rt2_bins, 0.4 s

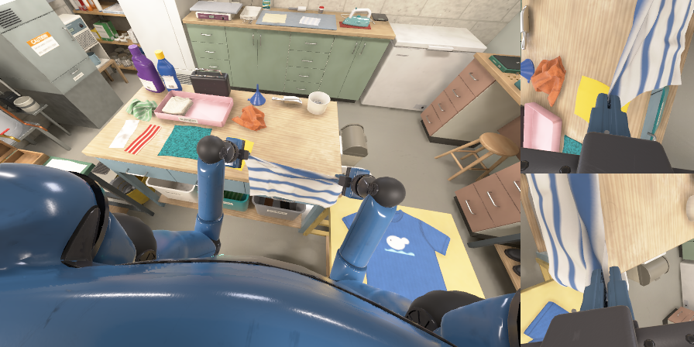R 481 -207 233, 59 20 -78, 80 0 60, 7. L 492 158 268, 59 -20 -78, -80 0 -61, 2. Base. Camera 98 15 798, 52 11 -85, 21 -98 0

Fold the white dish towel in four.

0 127 128 128 128 128 128 238 127 128 128 128 128 128 255 128 128 128
